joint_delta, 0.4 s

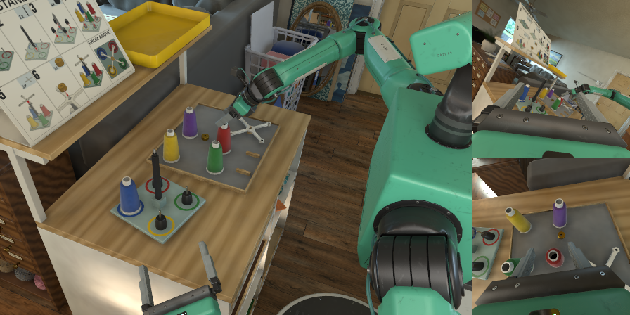R joints 102 66 -115 120 -131 54 68, 613 -327 146, 64 3 -77, 5 -100 0, 68. L joints -27 55 18 128 -25 29 -71, 464 304 249, 62 -76 20, -77 -53 36, 110. Torso joints 592. Base. Camera 243 677 865, 23 -73 -64, -93 -35 7

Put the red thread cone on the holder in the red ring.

R472488480486453475534500 B500500500
